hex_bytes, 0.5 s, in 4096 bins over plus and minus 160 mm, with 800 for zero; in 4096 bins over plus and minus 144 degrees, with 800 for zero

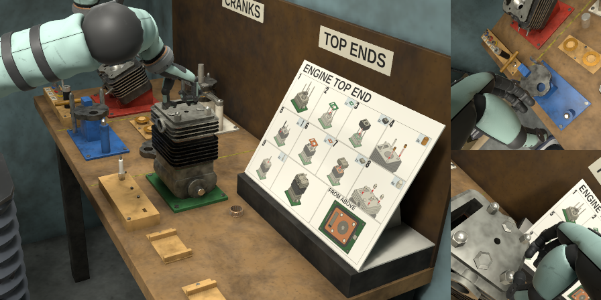R -87 459 1148, 0 100 -1, 92 1 39, 12, tips 14 22 90, 15 57 91, 5 36 62. L -329 430 1403, 19 91 -38, 42 -42 -80, 32, tips 13 -16 105, 20 -61 105, 5 -62 105. Base. Camera 1477, 1 44 90, 100 -2 0

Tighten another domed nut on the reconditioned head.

817A2D7DC8038026F6D85800800800800800800800800800800800800800800800989800800800800800800800800800800800800
